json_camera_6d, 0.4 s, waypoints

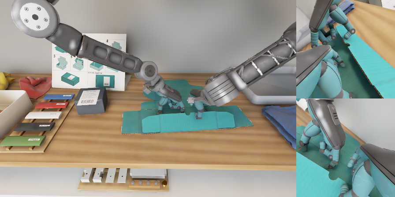R 185 51 686, 0 74 67, -7 -67 74, 28, tips 14 17 106, 16 78 108, 6 44 74, -10 40 66. L 98 65 722, 1 83 55, -100 2 -1, 43, tips 13 -8 123, 16 -88 123, 6 -44 75, -10 -40 66. Base. Camera 471, -1 -83 -55
{"right": {"position": [0.185, 0.051, 0.686], "rotation": [-0.997, 0.049, -0.055, -0.074, -0.670, 0.739], "gripper": 0.028, "thumb": [0.014, 0.017, 0.106], "index": [0.016, 0.078, 0.108], "middle": [0.006, 0.044, 0.074], "ring": [-0.010, 0.040, 0.066]}, "left": {"position": [0.098, 0.065, 0.722], "rotation": [0.023, 0.550, -0.835, -1.000, 0.023, -0.012], "gripper": 0.043, "thumb": [0.013, -0.008, 0.123], "index": [0.016, -0.088, 0.123], "middle": [0.006, -0.044, 0.075], "ring": [-0.010, -0.040, 0.066]}, "base": [0.000, 0.000, 0.000]}

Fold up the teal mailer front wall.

{"right": {"position": [0.188, 0.061, 0.719], "rotation": [-0.998, -0.023, 0.054, 0.056, -0.675, 0.736], "gripper": 0.031, "thumb": [0.016, 0.013, 0.106], "index": [0.016, 0.078, 0.108], "middle": [0.006, 0.044, 0.075], "ring": [-0.010, 0.040, 0.065]}, "left": {"position": [0.090, 0.082, 0.731], "rotation": [0.013, 0.551, -0.835, -1.000, -0.009, -0.021], "gripper": 0.028, "thumb": [0.013, -0.015, 0.124], "index": [0.018, -0.086, 0.125], "middle": [0.006, -0.044, 0.075], "ring": [-0.010, -0.040, 0.066]}, "base": [0.000, 0.000, 0.000]}
